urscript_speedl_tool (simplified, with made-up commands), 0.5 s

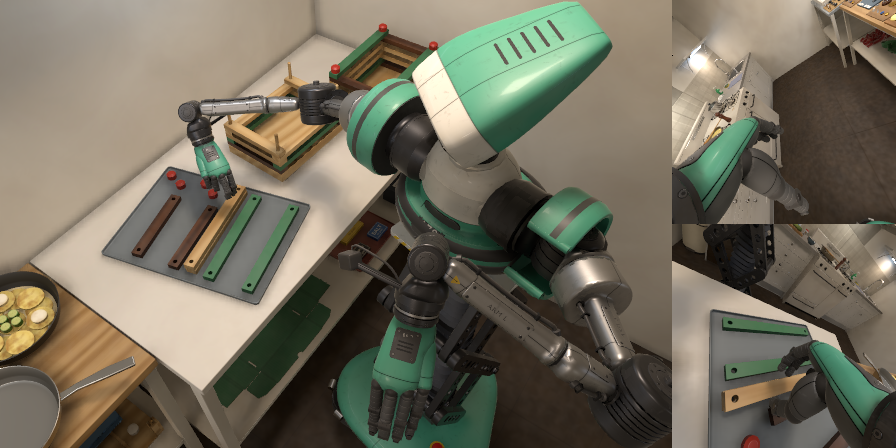R -330 1143 1076, 0 100 0, 49 0 -87, 40, tips 15 20 124, 24 75 126, 6 74 125, -10 40 66, -22 39 60. L 55 793 341, 1 100 -1, 33 0 94, 96, tips 15 12 123, 21 -106 124, 4 -106 125, -13 -107 122, -28 -104 102. Base. Camera 1244, -2 77 63, 100 3 0

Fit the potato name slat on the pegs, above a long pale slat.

right: speedl(in_tool([-0.082, 0.068, 0.032, 0.01, -0.01, -0.91]), a=5)
right: rq_move(149)
right: set_thumb([0.000, 0.000, 0.000])
right: set_index([0.000, 0.000, 0.000])
right: set_middle([0.000, 0.000, 0.000])
right: set_ring([0.000, 0.000, 0.000])
right: set_little([0.000, 0.000, 0.000])
left: speedl(in_tool([0.000, 0.000, 0.000, 0.00, 0.00, 0.00]), a=5)
left: rq_move(0)
left: set_thumb([0.000, 0.000, 0.000])
left: set_index([0.000, 0.000, 0.000])
left: set_middle([0.000, 0.000, 0.000])
left: set_ring([0.000, 0.000, 0.000])
left: set_little([0.000, 0.000, 0.000])
set_base([0.000, 0.000, 0.000])
